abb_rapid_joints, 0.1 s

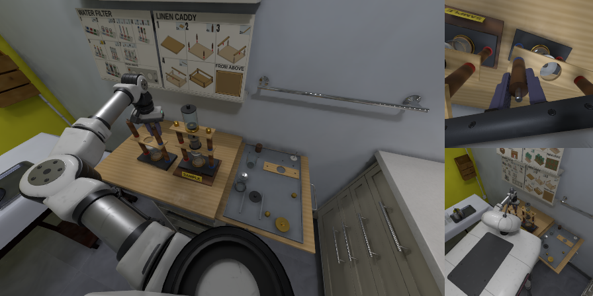R joints -73 97 86 75 84 96 164, 740 344 225, 0 0 -100, -22 97 0, 24. Torso joints 681. Base. Head 4 47. Camera 249 6 673, 68 5 -73, 7 -100 0
MoveAbsJ [-72.5,96.9,85.8,75.4,84.4,95.9,163.7], vmax, fine, tool0;
g_MoveTo 23.9;
Set_torso [681.4];
Set_base [0.0,0.0,0.0];
Set_head [4.0,47.0];

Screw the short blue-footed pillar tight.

MoveAbsJ [-72.6,97.0,85.7,75.5,84.3,95.9,163.2], vmax, fine, tool0;
g_MoveTo 33.9;
Set_base [0.0,0.2,0.0];
Set_head [4.0,46.9];
